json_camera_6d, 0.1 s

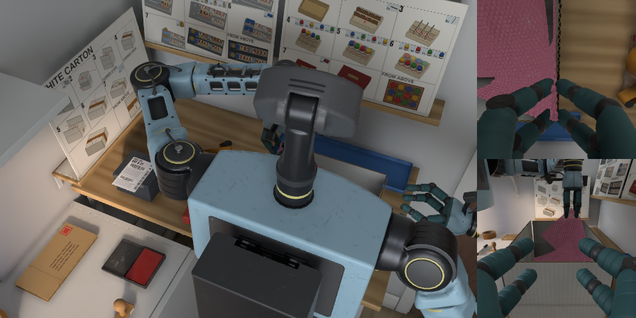R 387 101 1113, -91 -29 29, 41 -67 61, 43, tips 19 -30 131, 19 30 131, -19 30 131, -19 -30 131. L 105 -29 1249, 1 68 74, -91 -30 29, 0, tips 18 6 132, 19 -9 132, -19 -7 132, -19 6 132. Base. Camera 1993, -1 -68 -74
{"right": {"position": [0.387, 0.101, 1.113], "rotation": [-0.013, -0.678, -0.735, 0.412, -0.673, 0.614], "gripper": 0.043, "thumb": [0.019, -0.030, 0.131], "index": [0.019, 0.030, 0.131], "middle": [-0.019, 0.030, 0.131], "ring": [-0.019, -0.030, 0.131]}, "left": {"position": [0.105, -0.029, 1.249], "rotation": [-0.413, 0.674, -0.612, -0.911, -0.299, 0.285], "gripper": 0.000, "thumb": [0.018, 0.006, 0.132], "index": [0.019, -0.009, 0.132], "middle": [-0.019, -0.007, 0.132], "ring": [-0.019, 0.006, 0.132]}, "base": [0.000, 0.000, 0.000]}

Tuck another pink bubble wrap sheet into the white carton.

{"right": {"position": [0.387, 0.101, 1.114], "rotation": [-0.014, -0.678, -0.735, 0.412, -0.674, 0.613], "gripper": 0.043, "thumb": [0.019, -0.030, 0.131], "index": [0.019, 0.030, 0.131], "middle": [-0.019, 0.030, 0.131], "ring": [-0.019, -0.030, 0.131]}, "left": {"position": [0.103, -0.047, 1.227], "rotation": [-0.413, 0.675, -0.611, -0.909, -0.267, 0.319], "gripper": 0.000, "thumb": [0.018, -0.027, 0.107], "index": [0.019, 0.037, 0.090], "middle": [-0.019, 0.038, 0.091], "ring": [-0.019, -0.038, 0.091]}, "base": [0.000, 0.000, 0.000]}
